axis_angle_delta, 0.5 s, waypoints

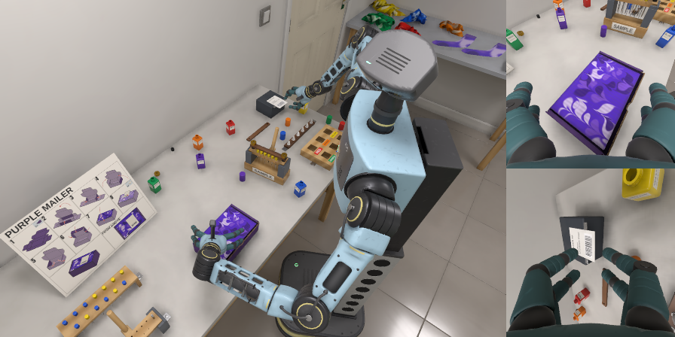R 282 -676 128, 59 -39 -71, -59 39 -71, 33, tips 18 -25 131, 19 24 131, -19 25 131, -19 -24 131. L 480 133 134, 7 -79 -61, -100 -9 0, 112, tips 19 83 121, 19 -83 121, -19 -83 121, -19 82 121. Base. Camera 296 676 1117, 8 -66 -75, -99 -15 2

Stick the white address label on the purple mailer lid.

right position: 3.6 -2.7 -4.6; rotation: -0.72 -0.65 -0.24 0.1; gripper: 3.2; thumb: 0.0 0.0 0.0; index: 0.0 -0.1 0.0; middle: 0.0 -0.1 0.0; ring: 0.0 0.1 0.0
left rotation: 0.50 0.86 0.12 0.2; thumb: 0.0 0.0 -0.1; index: 0.0 0.0 0.0; middle: 0.0 0.0 0.0; ring: 0.0 0.0 0.0
base: 0.0 0.0 0.0
